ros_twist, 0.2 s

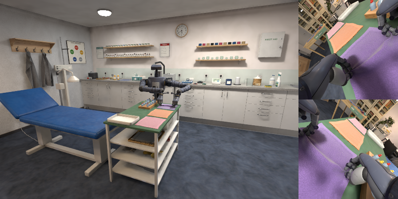R 508 162 17, 2 0 -100, 100 -4 2, 0, tips 15 44 122, 23 59 125, 4 55 124, -10 43 56, -22 42 51. L 546 359 17, 2 -1 -100, -94 34 -2, 3, tips 17 -43 122, 23 -60 125, 6 -60 125, -10 -42 56, -22 -42 51. Base. Camera 2617 544 625, -94 -25 -24, -25 97 -1

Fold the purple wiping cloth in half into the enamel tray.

right_twist: {linear: {x: 0.001, y: 0.003, z: 0.014}, angular: {x: 0.00, y: 0.00, z: 0.00}}
right_gripper: {position: 0.000}
right_thumb: {thumb_x: 0.000, thumb_y: 0.005, thumb_z: -0.002}
right_index: {index_x: 0.000, index_y: -0.006, index_z: -0.003}
right_middle: {middle_x: 0.000, middle_y: 0.000, middle_z: 0.000}
right_ring: {ring_x: 0.000, ring_y: 0.000, ring_z: 0.000}
right_little: {little_x: 0.000, little_y: 0.000, little_z: 0.000}
left_twist: {linear: {x: -0.001, y: -0.002, z: 0.015}, angular: {x: 0.00, y: 0.00, z: 0.00}}
left_gripper: {position: 0.000}
left_thumb: {thumb_x: 0.000, thumb_y: 0.000, thumb_z: 0.000}
left_index: {index_x: 0.000, index_y: 0.006, index_z: -0.003}
left_middle: {middle_x: 0.000, middle_y: 0.000, middle_z: 0.000}
left_ring: {ring_x: 0.000, ring_y: 0.000, ring_z: 0.000}
left_little: {little_x: 0.000, little_y: 0.000, little_z: 0.000}
cmd_vel: {linear: {x: 0.000, y: 0.000}, angular: {z: 0.00}}
